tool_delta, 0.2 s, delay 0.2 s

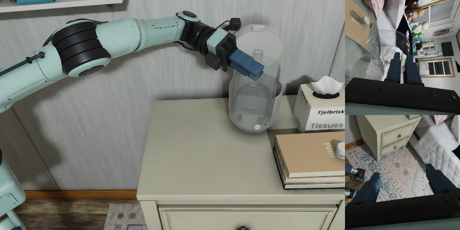R -386 249 30, 63 67 40, 76 -42 -49, 94. L 153 359 558, 67 23 -70, -17 -88 -44, 13. Camera 645, -6 64 76, 100 10 0

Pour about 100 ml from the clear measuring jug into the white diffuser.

R500500500 L503501499499500498487
